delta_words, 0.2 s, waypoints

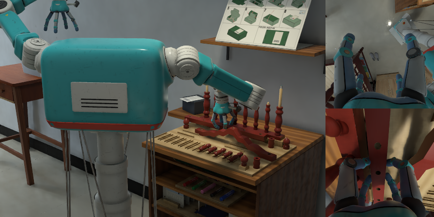R 280 691 1937, 10 99 12, -99 10 -7, 42, tips 0 -32 122, 24 0 123, 0 24 123, -32 0 122. L -463 242 2004, 0 100 0, 99 0 -11, 126, tips 0 73 123, 73 0 123, 0 -73 123, -73 0 123. Base. Camera 746, 0 30 95, 100 1 0

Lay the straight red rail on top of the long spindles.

R right 1 up 28 tipaway 0 close 15t500523490i467500479m500467479r533500484 L right 0 B500500500
